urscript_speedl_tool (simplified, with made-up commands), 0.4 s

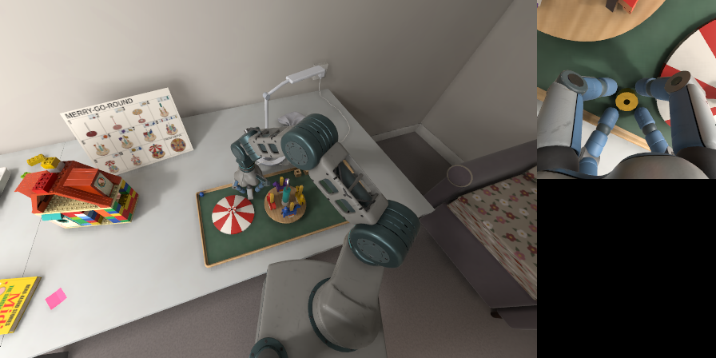R -80 763 477, 0 100 -1, -99 0 -12, 40, tips 0 -30 157, 29 0 157, 0 29 157, -29 0 157. Base. Head 8 55. Camera 1526, 0 82 57, 100 0 0

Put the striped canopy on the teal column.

speedl(in_tool([0.093, 0.071, -0.091, 0.00, 0.00, 0.00]), a=5)
rq_move(191)
set_thumb([0.000, 0.000, 0.000])
set_index([0.000, 0.000, 0.000])
set_middle([0.000, 0.000, 0.000])
set_ring([0.000, 0.000, 0.000])
set_base([0.000, 0.000, 0.000])
set_head([0.00, 0.00])
